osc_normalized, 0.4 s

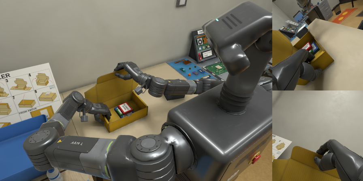R 532 44 1043, 74 41 -53, 59 -1 81, 0, tips 17 45 121, 19 57 125, 5 55 123, -13 53 122, -28 55 109. L 478 160 808, -1 -8 -100, 14 99 -9, 3, tips 15 -39 123, 19 -57 126, 3 -56 126, -12 -54 121, -28 -54 109. Base. Camera -134 380 1566, 63 -43 -65, -54 -84 2

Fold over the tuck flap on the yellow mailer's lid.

[-0.052, 0.001, -0.145, -0.012, -0.414, 0.003, 1.00, 0.006, 0.012, -0.004, -0.003, 0.013, 0.010, 0.000, 0.000, 0.000, 0.005, -0.017, -0.010, 0.000, 0.000, 0.000, -0.002, 0.000, 0.001, 0.000, 0.000, 0.000, 1.00, 0.000, 0.000, 0.000, 0.000, 0.000, 0.000, 0.000, 0.000, 0.000, 0.000, 0.000, 0.000, 0.000, 0.000, 0.000, 0.000, 0.000, 0.000]
